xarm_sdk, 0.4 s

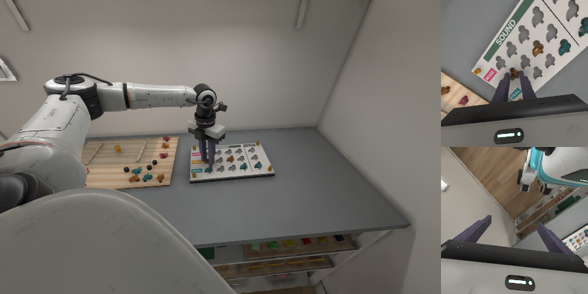R 292 -232 383, 0 0 -100, 0 100 0, 128. L 449 421 33, -1 0 -100, 15 -99 0, 27. Base. Head 43 39. Camera 132 58 485, 57 53 -63, 68 -73 0
right.set_servo_cartesian([292.3, -231.6, 383.0, 180.0, 0.1, 179.9])
right.set_gripper_position(850)
left.set_servo_cartesian([448.6, 421.2, 33.0, -179.9, 0.4, 8.8])
left.set_gripper_position(178)
base.move(0.0, 0.0, 0.0)
head.move(43.0, 39.0)

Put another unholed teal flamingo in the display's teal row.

right.set_servo_cartesian([292.5, -231.4, 383.1, 180.0, 0.1, 179.9])
left.set_servo_cartesian([448.6, 421.2, 41.1, -180.0, 0.5, 8.8])
left.set_gripper_position(253)
base.move(-0.1, 0.0, 0.0)
